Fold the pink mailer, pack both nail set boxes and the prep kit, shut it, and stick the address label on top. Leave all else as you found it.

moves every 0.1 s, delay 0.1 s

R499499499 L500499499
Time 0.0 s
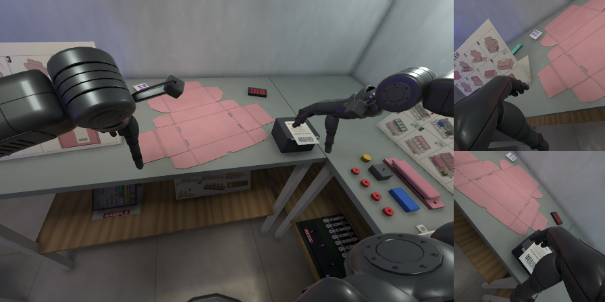C547 R568582348500600500449500586096t515488623i521606624m504606625r487607622l472604602e618509264 L453577325500600500551500414096t515512623i521394624m504394625r487393622l472396602e400539259 E468539

R499499500
R499498503501499500500
R499496509502498499500e503509507
R499494516502498499500e505515512
R498492523503497499500e506521518
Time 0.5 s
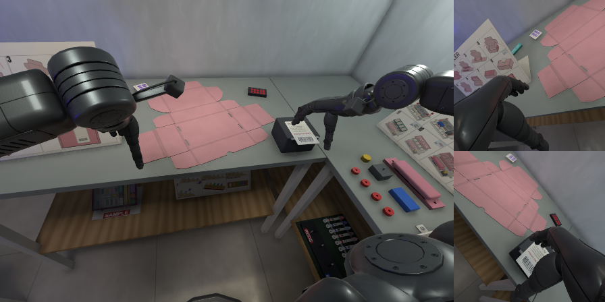C547 R567581352501600501447499585096t515488623i521606624m504606625r487607622l472604602e619511266 L453577325500600500551500414096t515512623i521394624m504394625r487393622l472396602e400539259 E468539

R497490529504497499500e506525522
R496488533505497499500e504530527
R496488536505498499500e502533529
R496487539505499500500e498537533
R495487539e494539535
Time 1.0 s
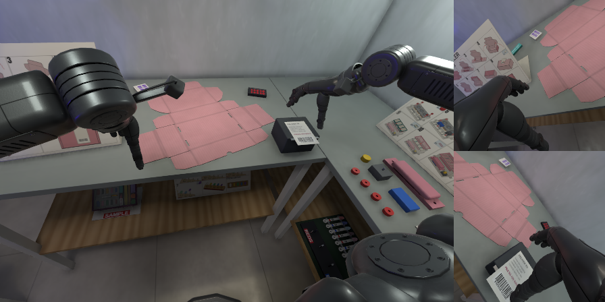C546 R566576370502600509443494582096t515488623i521606624m504606625r487607622l472604602e621525279 L453577326500600500551500414096t515512623i521394624m504394625r487393622l472396602e400539259 E468539

R495489538502500501500e489539537
R495491536501501503500e486539535
R495494532499502504500
R494499528497502504500
R492504524496502504500
